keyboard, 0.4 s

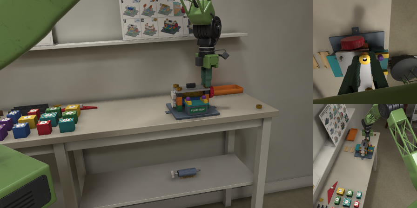R 200 270 1015, 0 100 0, 32 0 -95, 23. Base. Camera 382, -2 32 95, 100 5 0

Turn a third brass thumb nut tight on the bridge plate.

> e35 x23
